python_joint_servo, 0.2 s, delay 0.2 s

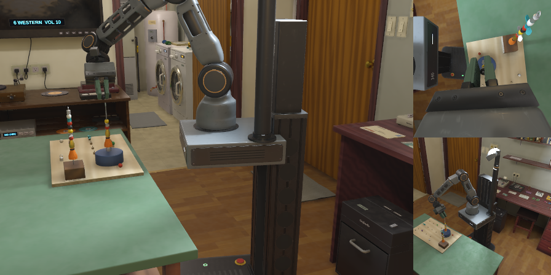R joints 14 17 112 38 76 46, 433 20 249, -13 65 -75, 98 20 0, 12. Torso joints 519. Base. Camera 289 1415 516, -13 -95 -29, -99 14 0
arm.servo_j([0.253, 0.296, 1.951, 0.663, 1.327, 0.800])
arm.gripper.move(0.012)
torso.move(0.519)
base.move(0.000, 0.000, 0.000)

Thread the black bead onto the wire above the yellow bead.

arm.servo_j([0.247, 0.284, 1.981, 0.668, 1.314, 0.792])
arm.gripper.move(0.010)
